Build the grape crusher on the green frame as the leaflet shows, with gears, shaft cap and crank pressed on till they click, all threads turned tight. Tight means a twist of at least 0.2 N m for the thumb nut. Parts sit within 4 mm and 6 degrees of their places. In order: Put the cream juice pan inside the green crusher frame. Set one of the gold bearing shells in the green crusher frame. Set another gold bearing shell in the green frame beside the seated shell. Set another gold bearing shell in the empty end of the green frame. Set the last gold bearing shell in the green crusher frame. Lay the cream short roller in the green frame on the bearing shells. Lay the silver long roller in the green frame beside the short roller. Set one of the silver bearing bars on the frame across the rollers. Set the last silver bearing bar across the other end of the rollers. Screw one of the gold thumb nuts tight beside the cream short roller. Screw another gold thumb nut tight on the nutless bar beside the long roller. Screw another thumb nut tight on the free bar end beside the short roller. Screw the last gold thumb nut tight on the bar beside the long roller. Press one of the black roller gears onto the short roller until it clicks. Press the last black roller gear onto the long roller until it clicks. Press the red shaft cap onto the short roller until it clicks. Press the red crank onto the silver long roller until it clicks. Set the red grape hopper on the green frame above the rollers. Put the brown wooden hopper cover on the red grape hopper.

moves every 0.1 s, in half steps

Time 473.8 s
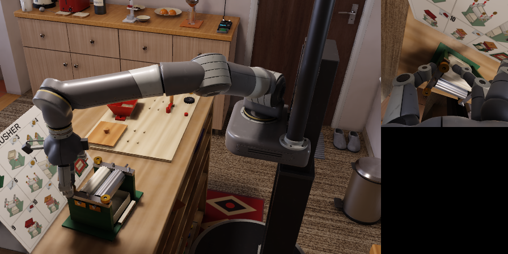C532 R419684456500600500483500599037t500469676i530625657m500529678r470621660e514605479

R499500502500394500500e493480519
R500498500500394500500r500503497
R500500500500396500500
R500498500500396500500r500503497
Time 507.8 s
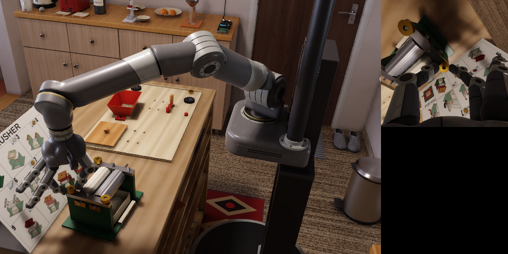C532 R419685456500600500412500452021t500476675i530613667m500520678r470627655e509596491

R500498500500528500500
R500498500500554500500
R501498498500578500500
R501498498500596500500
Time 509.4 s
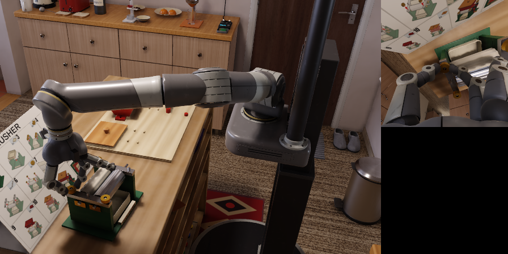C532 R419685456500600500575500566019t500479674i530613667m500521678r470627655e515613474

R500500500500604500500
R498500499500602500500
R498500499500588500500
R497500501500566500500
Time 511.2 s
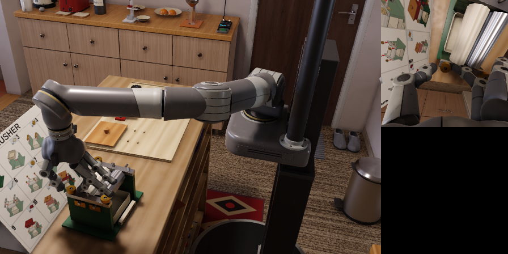C532 R418685456500600500600500491036t500470676i530617663m500529678r470626656e516621471

Ri500505496
R500498500t500499500
R500496500500486500500i500505495
R500496500500460500500
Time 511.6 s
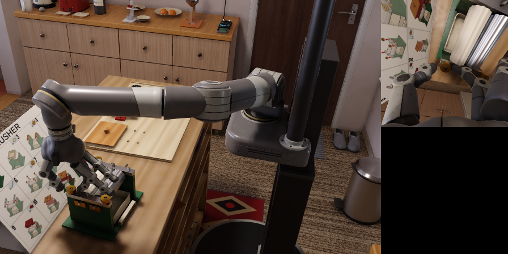C532 R418685456500600500600500500037t500469676i530623659m500529678r470625657e516621471

R502496501500432500500
R502496501500408500500
R503496499500396500500e503470511
R502498501500394500500
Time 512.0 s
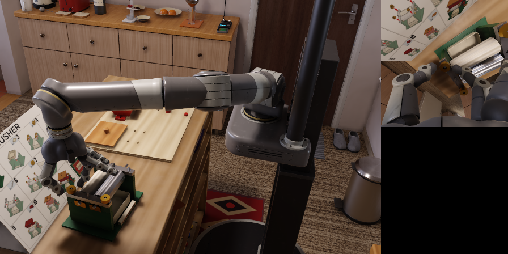C532 R419684456500600500575500566037t500469676i530624657m500529678r470625657e516614473

R502500501500394500500
R501498503500394500500
R501498503500394500500
R500498500500394500500e494476518
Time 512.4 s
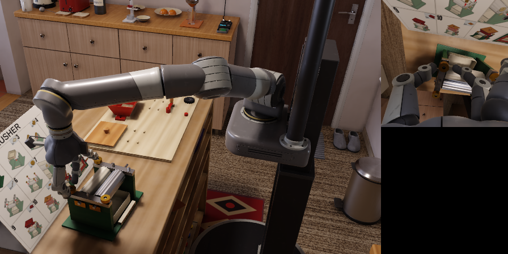C532 R419684457500600500502500600037t500469676i530624657m500529678r470625657e515607478

R500498500500396500500
R498500499500396500500
R500500500500394500500
R499498502500394500500
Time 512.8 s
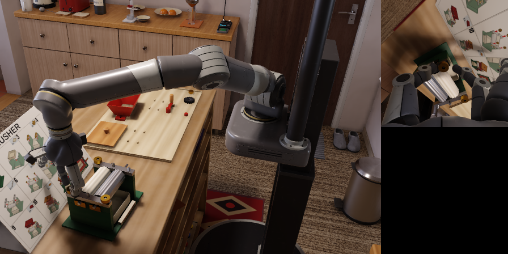C532 R418684456500600500428500570037t500469676i530624657m500529678r470625657e513602482

R500498500498394499500e491484520
R500500500500394500500
R499500497500394500500
R500498500500394500500
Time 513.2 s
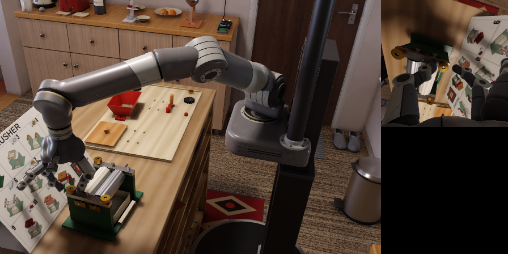C532 R418684456500600500400500504037t500469676i530624657m500529678r470625657e511598487

R500498500500396500500
R501500498500394500500
R501500498500394500500e491492520
R500498500500396500500
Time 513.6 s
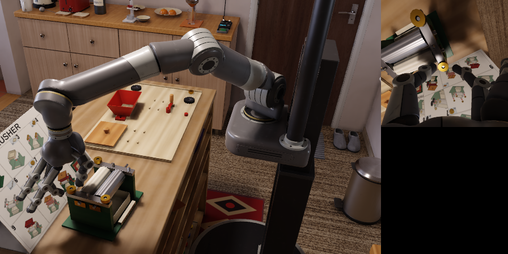C532 R418684456500600500437500423037t500469676i530624657m500529678r470625657e508595493

R502500501500394500500
R502500501500394500500
R502506501500406500500
R500512500500422500500e492500509
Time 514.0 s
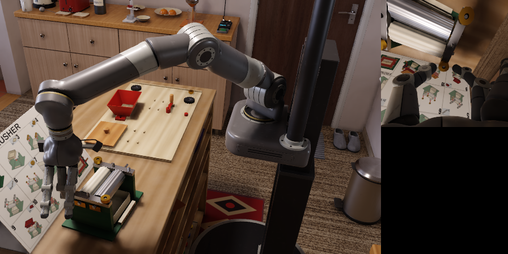C532 R419685456500600500500500400037t500469676i530624657m500529678r470625657e505593498

R500512500500448500500
R502506501500478500500
hold
R500498500
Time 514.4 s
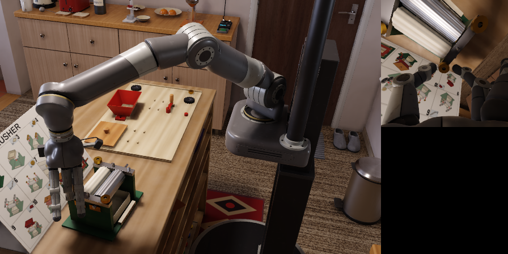C532 R419686456500600500524500403037t500469676i530624657m500529678r470625657e505593498

hold
Rt500505500m500495500
hold
R502498501m500495500
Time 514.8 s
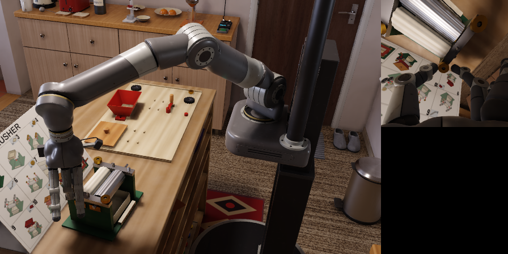C532 R419686456500600500524500403029t500473676i530624657m500525678r470625657e505593498

Rt500504500m500495500
Rt500499500m500495500
Rt500499500m500495500
Rm500495500
Rt500510497i500497503m500487495r500498502
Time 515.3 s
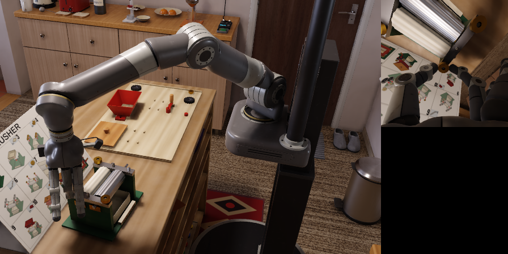C532 R419686456500600500524500403025t500472676i530624657m500520678r470625657e505593498

Rt500521493i500495505m500474488r500495505
Rt500528488i500493506m500464480r500491508
R501498503500504500500i500492506r500491507
R502498501500512500500t500527489i500492506m500463481r500492506
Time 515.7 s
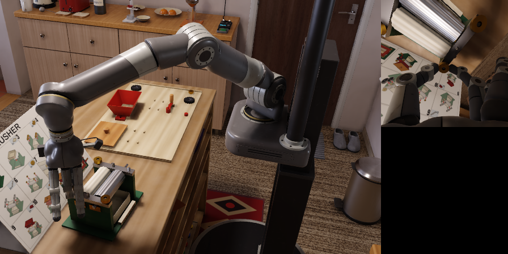C532 R419686456500600500522500403020t500475675i530617663m500519677r470617664e505593498

R502498501500522500500t500526489i500492506m500463480r500492506
R502498501500530500500i500492505r500492505
R503498499500534500500i500492505r500492505
R503498499500534500500i500492505
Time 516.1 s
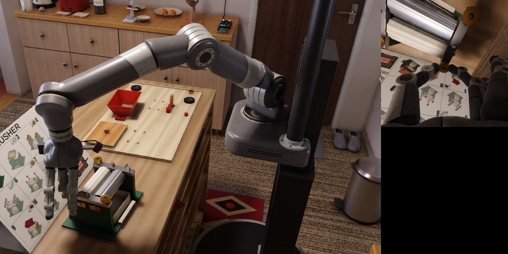C532 R418686456500600500501500400019t500476675i530607670m500518677r470607671e506593497

R503498499501530498500i500492505r500494503
R504498498501522498500i500493504r500494503
R504498498500512500500
Rm500464481r500495503
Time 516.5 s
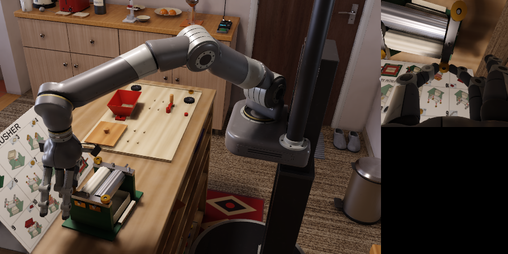C532 R418686456500600500486500401018t500477675i530600674m500518677r470601673e506594496

R503498499500502500500i500498501r500495502
hold
hold
R503498499500510500500
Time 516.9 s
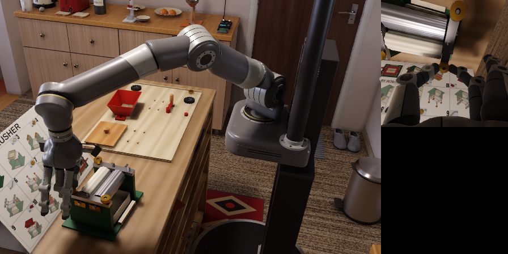C532 R418686456500600500484500401018t500477675i530598675m500518677r470595676e506594496

R503498499500518500500
R503498499500522500500
R501498498500522500500
hold
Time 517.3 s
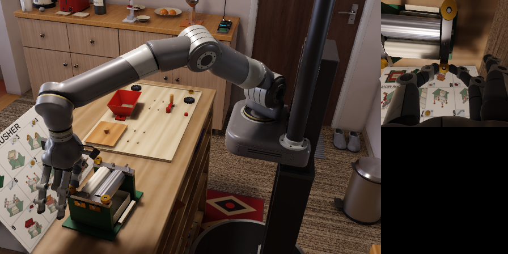C532 R418686456500600500469500405018t500477675i530598675m500518677r470595676e506594496

R501498498500504500500
hold
hold
R501498498500510500500
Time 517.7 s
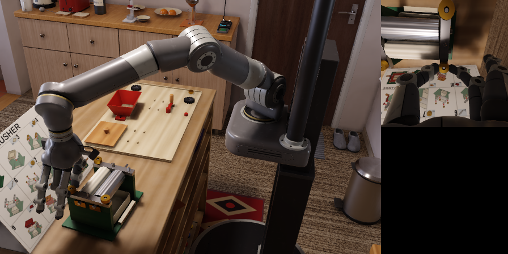C532 R418686456500600500468500405018t500477675i530598675m500518677r470595676e506594496

R501498498500520500500
R501498498500522500500
R501498498500520500500
R501498498500514500500
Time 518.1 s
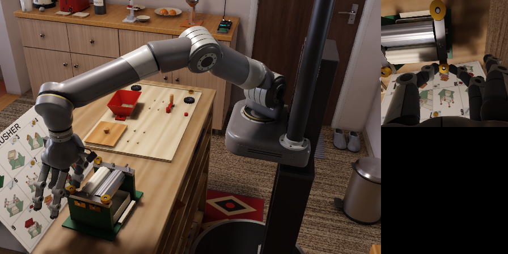C532 R419686456500600500456500410018t500477675i530598675m500518677r470595676e507594495

hold
hold
R501498498500510500500
R501498498500520500500
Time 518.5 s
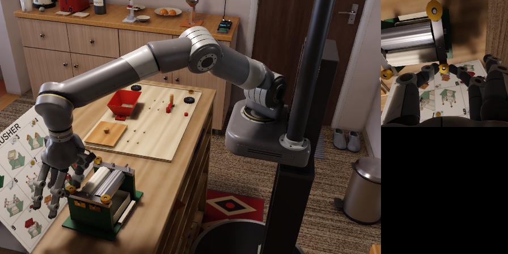C532 R419686456500600500450500413018t500477675i530598675m500518677r470595676e507594494

R501498498500524500500
R501498498500522500500
hold
R499498497500504500500
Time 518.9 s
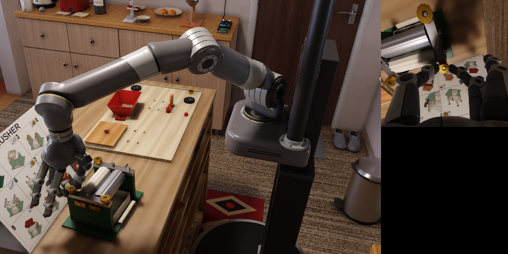C532 R419686456500600500439500421018t500477675i530598675m500518677r470595676e507595494

hold
hold
R499498497500512500500e506504490
R499498497500522500500
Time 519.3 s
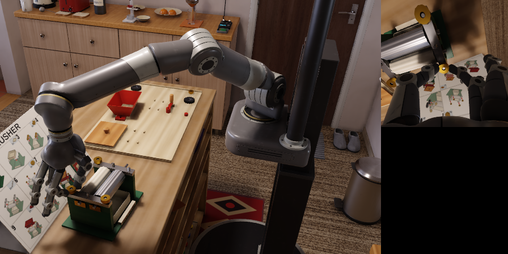C532 R419686456500600500435500424018t500476675i530598675m500518677r470595676e508595493

R499498497502524501500
R499498497500522500500
R501498498500514500500
hold
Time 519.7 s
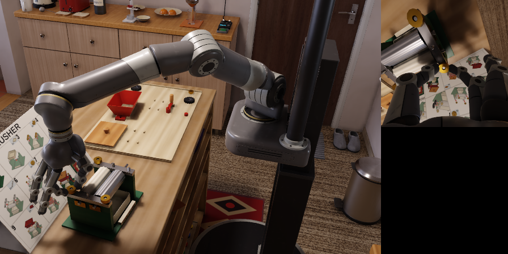C532 R418686456500600500427500432019t500476675i530598675m500518677r470595676e508596492

hold
Rt500519493i500499500m500472487r500499500
Rt500507498m500490497
Rt500499500i500501500m500501500r500501500
Rt500498500i500501500m500502500r500501500
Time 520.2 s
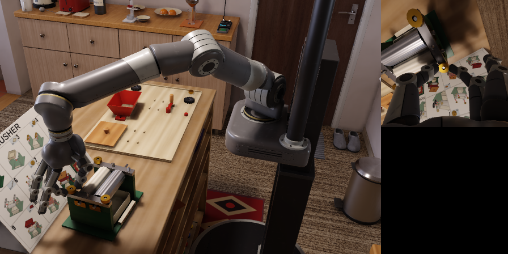C532 R418686456500600500426500432021t500475675i530597675m500519678r470595676e508596492

Rt500497500m500503500
R502502497t500496500m500503500
Rt500494500i500513492m500506500r500514492
Rt500494500i500519488m500506500r500517491
